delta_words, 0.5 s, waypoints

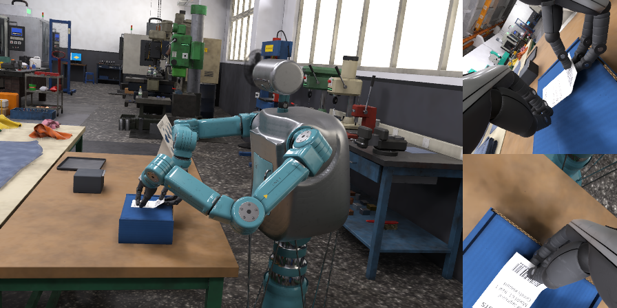R -189 476 1456, -70 72 -3, 72 70 5, 0, tips 15 40 124, 21 53 125, 4 53 125. L -248 470 1378, -27 94 22, 33 30 -90, 0, tips 13 -40 123, 22 -48 125, 4 -50 125. Base. Camera 577, 2 20 98, 100 -9 0

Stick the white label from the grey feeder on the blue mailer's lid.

R right 0 open 1t500502499i500499500m500499499 L left 16 down 1 away 59 tipaway 0t501499500i501497500m500500499 B500500500
